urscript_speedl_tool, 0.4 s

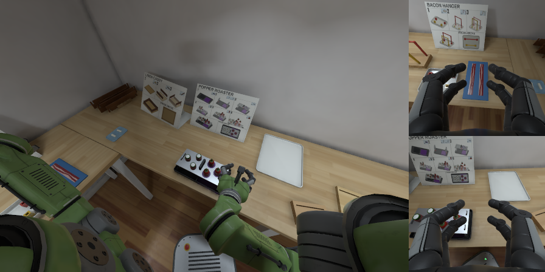R 126 485 228, 35 56 75, 90 0 -43, 42, tips 19 -29 147, 18 29 147, -18 29 147, -18 -29 147. L -699 430 269, -76 58 31, 38 0 93, 40, tips 18 28 147, 18 -28 147, -18 -28 147, -18 28 147. Base. Camera 744, 0 76 65, 100 0 0

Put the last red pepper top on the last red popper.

halt
